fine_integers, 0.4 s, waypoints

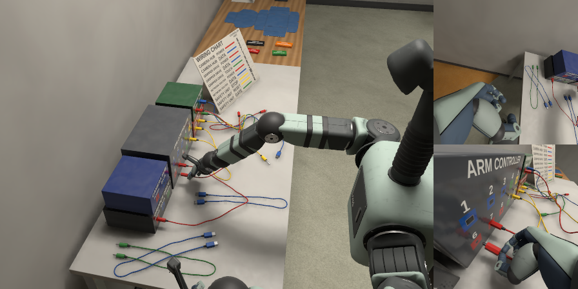R 672 -295 842, 57 20 -80, -1 -97 -25, 0, tips 14 30 91, 16 44 92, 6 37 52, -8 36 47. L 479 316 1152, -11 -84 -53, -64 -35 69, 16, tips 14 -20 90, 14 -59 91, 5 -37 62, -8 -34 55. Base. Camera 338 670 1867, 17 -74 -65, -98 -22 -1
67212,-29504,84235,-27713,1199,-8612,0,1448,2983,9070,1580,4394,9221,565,3747,5240,-849,3577,4653,47902,31598,115173,19899,-7901,2883,1581,1432,-1972,9010,1398,-5940,9138,538,-3685,6211,-846,-3351,5542,0,0,0

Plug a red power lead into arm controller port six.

68465,-29379,84185,-28090,1386,-7521,26,1624,4063,8478,1798,3401,8517,562,3749,5232,-845,3486,4729,47878,31647,115169,19904,-7901,2881,1610,1434,-1954,9011,1396,-5944,9133,536,-3707,6217,-850,-3369,5490,-27,51,1
